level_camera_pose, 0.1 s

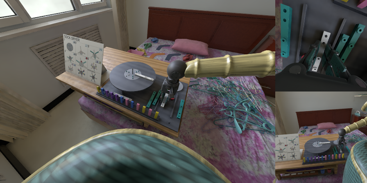R 177 486 347, -1 100 0, -89 -1 45, 17. Camera 523, 0 76 65, 100 0 0
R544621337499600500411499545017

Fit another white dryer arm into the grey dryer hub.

R544613338499600500410499544000
